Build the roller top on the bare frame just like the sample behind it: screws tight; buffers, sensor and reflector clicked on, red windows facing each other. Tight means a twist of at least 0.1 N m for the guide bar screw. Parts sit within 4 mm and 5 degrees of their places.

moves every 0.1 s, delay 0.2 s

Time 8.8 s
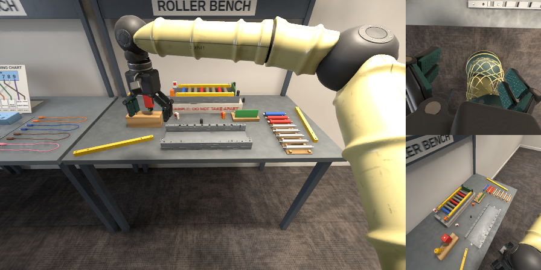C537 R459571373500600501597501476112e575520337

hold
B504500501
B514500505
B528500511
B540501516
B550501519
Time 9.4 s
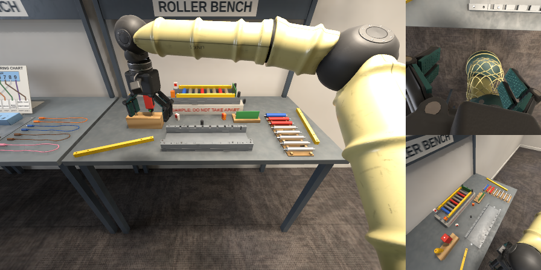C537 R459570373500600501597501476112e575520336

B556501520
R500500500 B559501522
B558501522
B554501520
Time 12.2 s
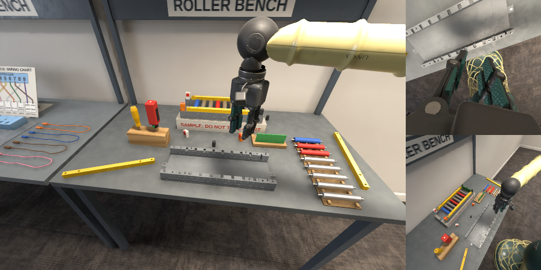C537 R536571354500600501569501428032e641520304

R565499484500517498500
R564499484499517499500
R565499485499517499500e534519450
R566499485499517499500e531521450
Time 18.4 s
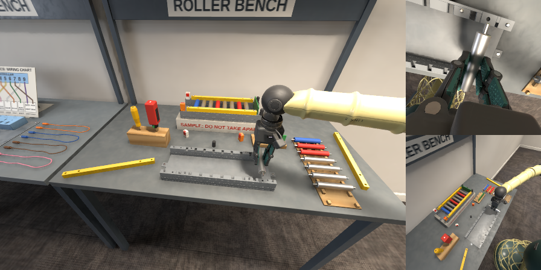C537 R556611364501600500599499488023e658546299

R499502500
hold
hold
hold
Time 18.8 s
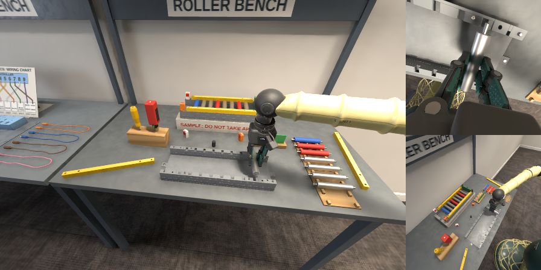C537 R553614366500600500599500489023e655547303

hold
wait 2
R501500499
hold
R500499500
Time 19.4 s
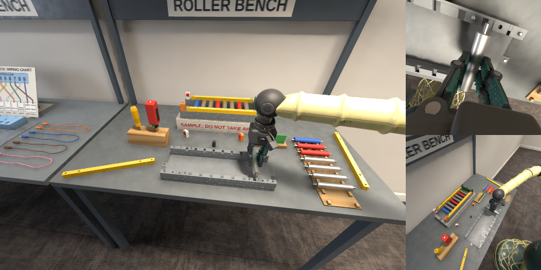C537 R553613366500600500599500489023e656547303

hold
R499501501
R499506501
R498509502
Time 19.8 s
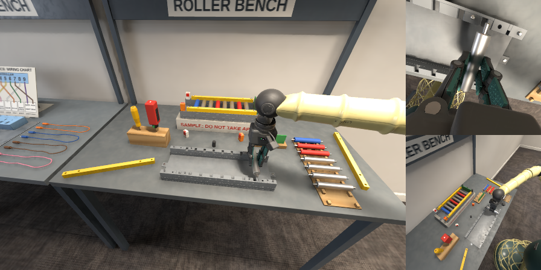C537 R553614365500600500599500489023e656547303

R498510503
R498509502501499499500
R499509501
R499509500500500500500
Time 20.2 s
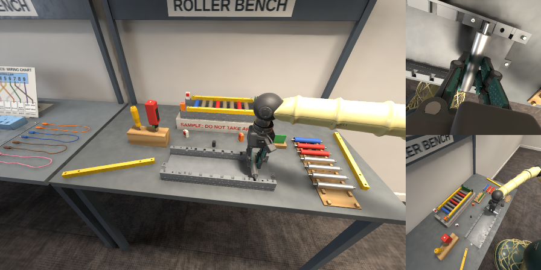C537 R553618367500600500599500489023e655548304

R499509500
R500507500
hold
hold
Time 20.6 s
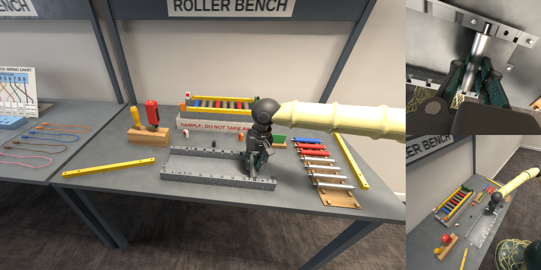C537 R552621367500600500599500489023e655550305

R500499500
hold
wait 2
R499500500500500500515
R499500500500500500504
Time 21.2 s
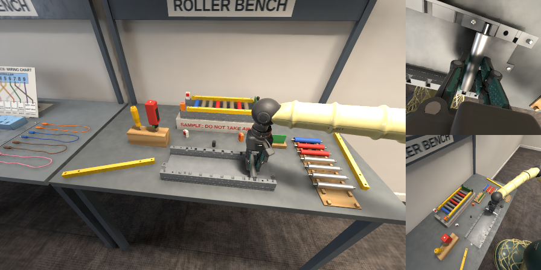C537 R553621367500600500599500489023e655550305

hold
hold
hold
hold
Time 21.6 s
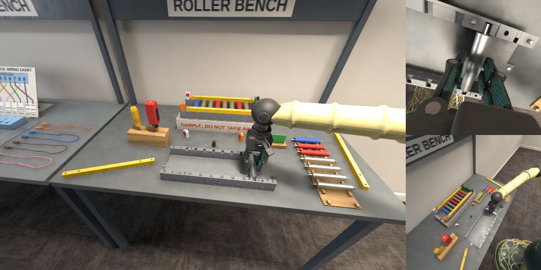C537 R553621367500600500599500489028e655550305

R500496500
R501486500
R508477502500502500500
R524474508500508500500
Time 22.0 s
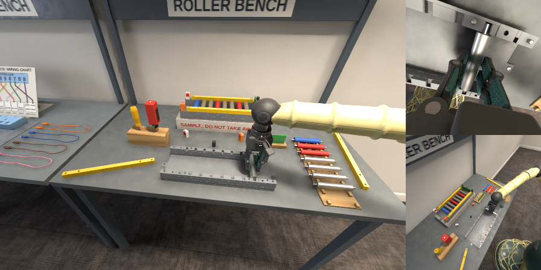C537 R553621367500600500599500489027e655550305

R539479513500515500500
R544486515500523500500
R542493514500528500500
R541496514500529499500e513502482
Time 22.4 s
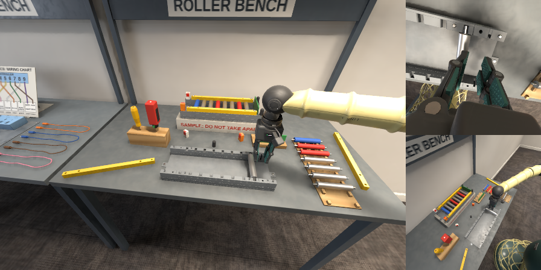C537 R562611370500600500597500478027e659546299

R541498513500529499500e512504484
R542499513500529499500e511503484
R541499514500529499500
R541500514500529499500
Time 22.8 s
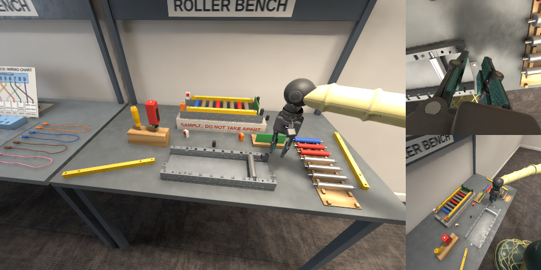C537 R580609376500600500580500439027e665546291

R541500514501529499500
R541500513501529499500
R541500513500529499500
R540501514500529499500
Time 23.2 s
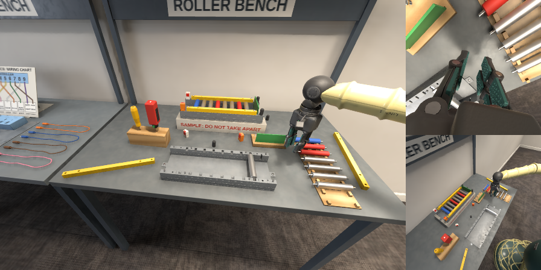C537 R599609382500600500546500411027e669547285

R541502514500527499500
R543504514501523499500e505507494
R539508513501517499500
R526513509
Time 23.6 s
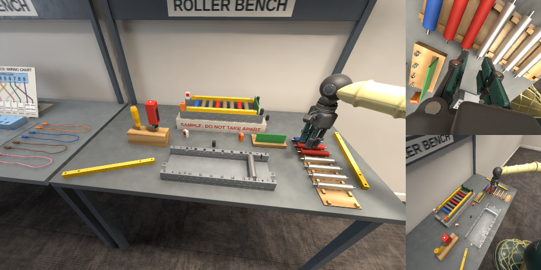C537 R617609388500600499505499400027e670547281

R512512504500502500500
R503507501
hold
hold
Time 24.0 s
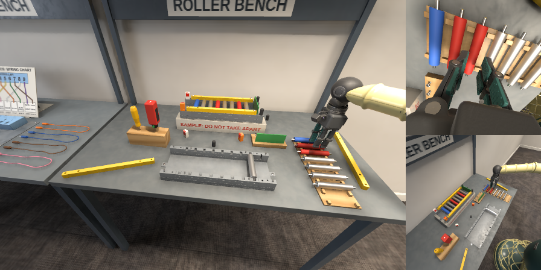C537 R629614392500600500489500401027e672550280

hold
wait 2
R498499500
hold
hold
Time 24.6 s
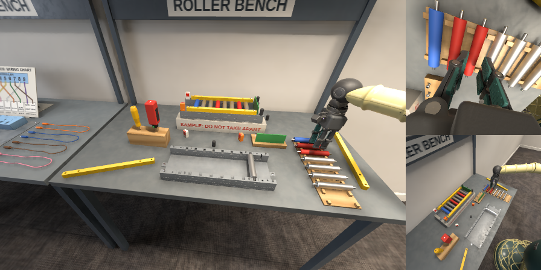C537 R629614392500600500489500401027e672550280

hold
R501509500500500499507
R503519500
R504524500
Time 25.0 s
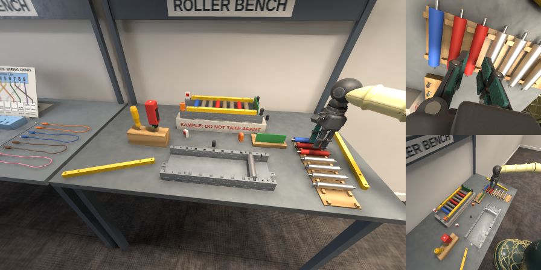C537 R629614392500600500489500401028e672550280

R503524500
R501521499
R500516500
R500508500
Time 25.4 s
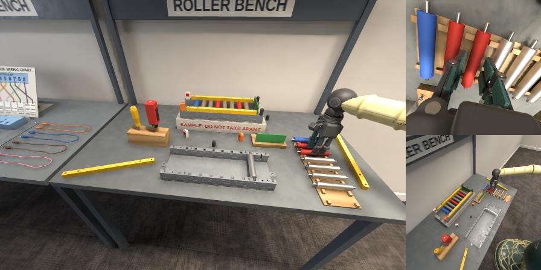C537 R630625392501600500489500401034e672554281

hold
hold
hold
R499499500501500500465
hold
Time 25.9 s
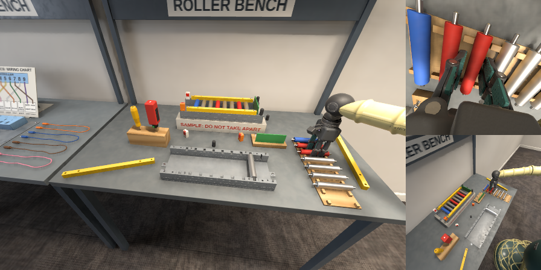C537 R630628392501600500489500401034e672555281

hold
hold
R499493500
R498481500
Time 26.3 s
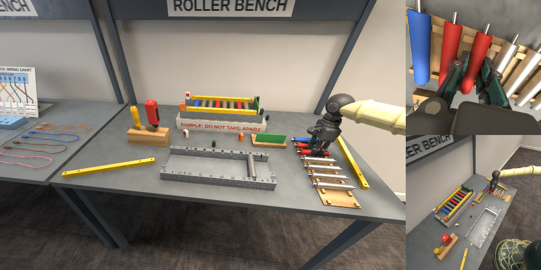C537 R630628392501600501489501401024e673555281

R489469498500497500500
R473462493499491500500
R460467489499483500500e495489505
R453478487500476500500
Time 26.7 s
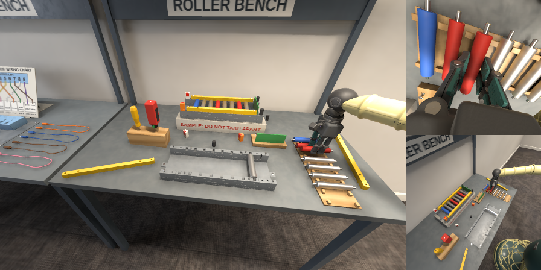C537 R629621392500600501491501400024e672552280

R450489487500472500500
R449494487499470501500
R449496486499470501500
R449498486499471500500
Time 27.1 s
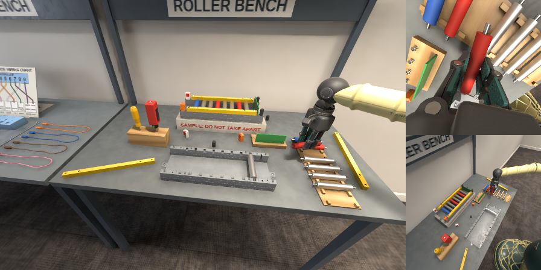C537 R610611387501600501523501403024e670548283

R449499486500471500500
R449500487500470501500e488500519
R449500486499470501500e487500520
R449500486499471501500e484499523
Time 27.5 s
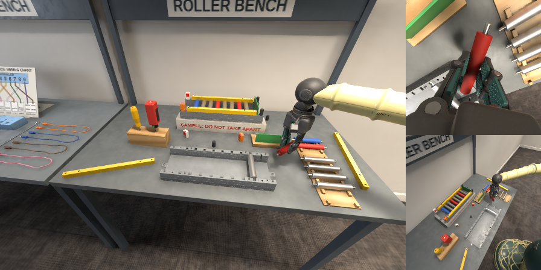C537 R588610381501600501563500422024e666546289

R449500487500471501500e483499523
R448501487500471501500e480498525
R449503486499473500500e479499526
R450504486499478500500
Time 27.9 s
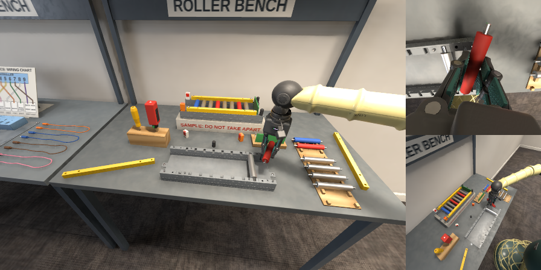C537 R566611375501600501590500457024e659545298

R458508489500486501500
R473511493500494501500
R487511496
hold
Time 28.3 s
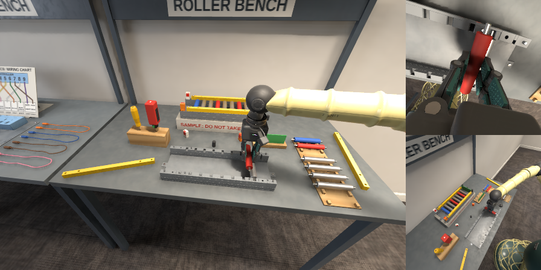C537 R546613369501600500599499488024e649544309

hold
R500499500
hold
hold
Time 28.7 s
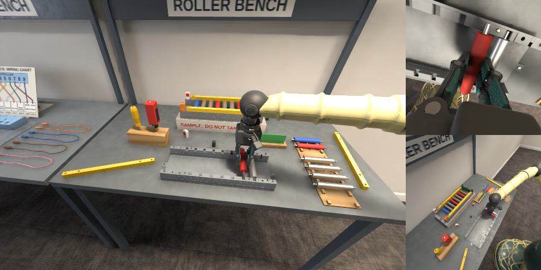C537 R542616368500600500599500489024e648545311

hold
R501500500
hold
hold
hold
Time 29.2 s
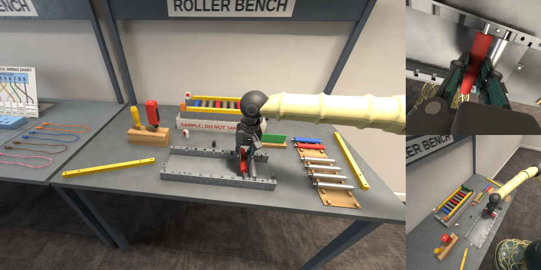C537 R543616368500600500599500489024e648546311

R499504499
R499508498500499500500
R500511499
R500510499
R500510499
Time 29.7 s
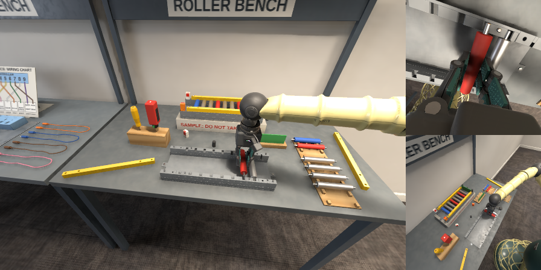C537 R542618368500600500599500490024e648546312

R499508500
R499505500
hold
hold
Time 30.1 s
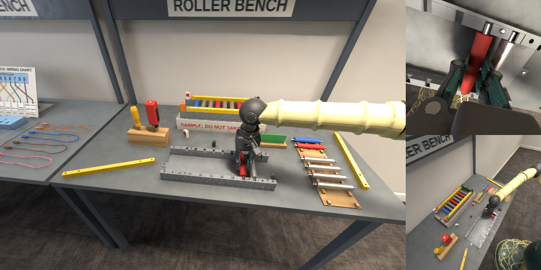C537 R543622368500600500599500490024e648548312

hold
R500500500500500500514
R500500500500500500505
hold
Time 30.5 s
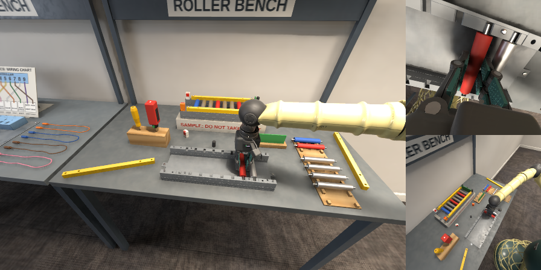C537 R542623368500600500599500490024e648549312

hold
R500493500
R501481500
R512474497500503500500
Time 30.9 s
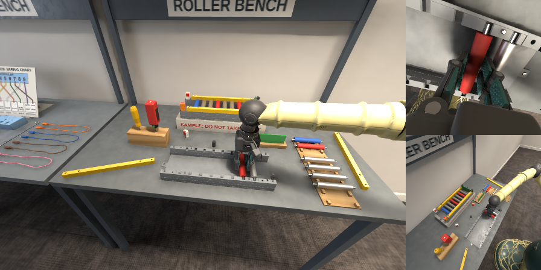C537 R543623368500600500599500490029e648549312

R531475492500509500500e522493473
R545482488500517500500e531498463
R547490488500524500500e530499462
R544495489500528499500e527500463
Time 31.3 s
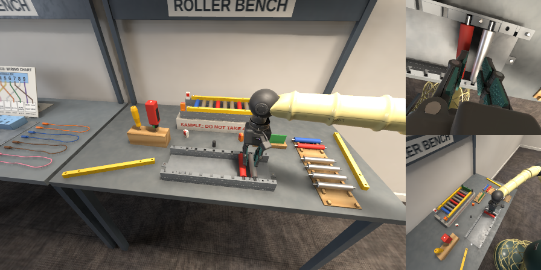C537 R552613366500600501598500480029e653545306

R543497489499530499500
R544498488499530499500
R545499489500529500500
R544500489500529500500
